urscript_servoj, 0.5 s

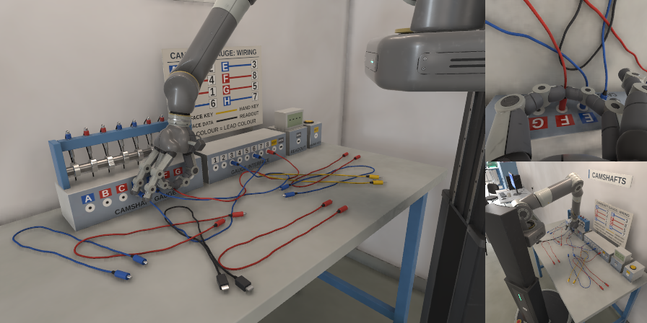R joints 36 70 34 94 -56 29 -46, 641 -50 901, 13 18 -97, 47 85 22, 0, tips 0 -13 159, 30 95 176, 0 7 161, -30 95 176. Torso joints 986. Base. Camera 231 698 1255, 25 -91 -33, -97 -25 -4
servoj([0.6308, 1.2187, 0.5858, 1.6400, -0.9855, 0.5014, -0.8049])
rq_move(255)
set_thumb([0.000, -0.013, 0.159])
set_index([0.030, 0.095, 0.176])
set_middle([0.000, 0.007, 0.161])
set_ring([-0.030, 0.095, 0.176])
set_torso([0.986])
set_base([0.000, 0.000, 0.0000])

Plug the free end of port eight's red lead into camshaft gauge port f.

servoj([0.6321, 1.2199, 0.5864, 1.6275, -0.9867, 0.5012, -0.8128])
rq_move(254)
set_thumb([0.000, -0.005, 0.153])
set_middle([0.000, -0.006, 0.153])
set_base([0.000, 0.000, -0.0005])
